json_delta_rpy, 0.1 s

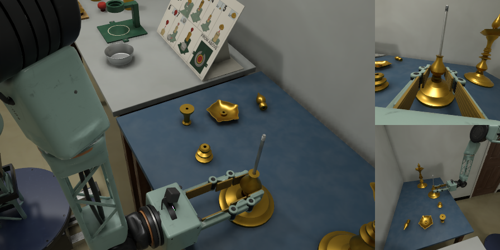R 645 673 75, 0 100 -9, 100 0 0, 50. Camera 970 332 730, -63 34 -70, 46 89 2

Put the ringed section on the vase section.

{"arm": {"position": {"x": -0.4, "y": 0.0, "z": -1.5}, "rotation": {"roll": -0.1, "pitch": 0.1, "yaw": 0.1}, "grip": 0.44}}
